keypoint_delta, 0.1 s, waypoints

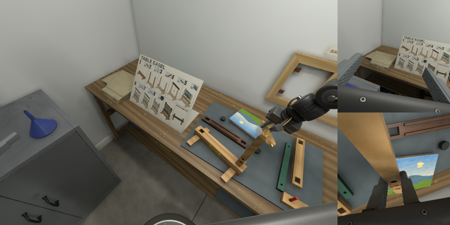R 459 554 397, -8 96 27, -75 -24 61, 23. L -464 320 220, 29 7 95, 95 13 -30, 110. Base. Camera 696, 0 75 66, 100 0 0

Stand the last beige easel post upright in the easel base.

R479484530453498487489508460 L500500500 B500500500
